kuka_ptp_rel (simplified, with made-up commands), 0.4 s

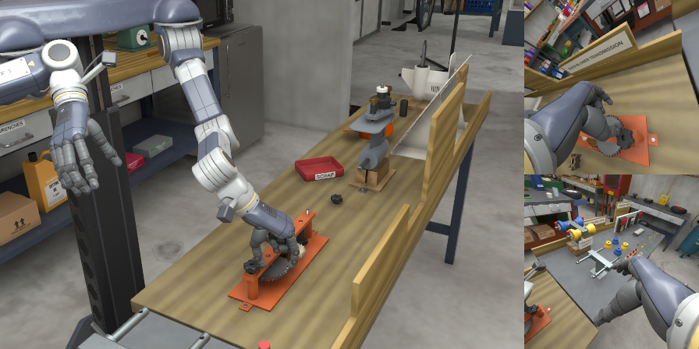R joints 60 91 -73 133 52 -102 122, 442 -220 325, 40 24 -88, 64 -77 8, 96, tips 15 -12 123, 21 106 124, 4 106 125, -13 107 122, -28 104 102. L joints -19 55 -26 45 -15 -91 80, 629 28 94, -1 0 -100, -70 -71 0, 25, tips 13 -21 124, 15 -79 126, 6 -43 74, -10 -41 66, -21 -39 59. Torso joints 595. Base. Camera 1270 -584 735, -66 60 -44, 68 73 -2

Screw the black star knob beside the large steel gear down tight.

R: PTP_REL {A1 0.08, A2 -0.01, A3 0.05, A4 0.05, A5 0.03, A6 0.01, A7 -0.03}
L: PTP_REL {A1 -1.50, A2 1.84, A3 0.25, A4 -3.56, A5 0.21, A6 1.15, A7 0.94}
L: GRIP(37.0)
L: SET_thumb({thumb_x 2.9, thumb_y 5.3, thumb_z 0.1})
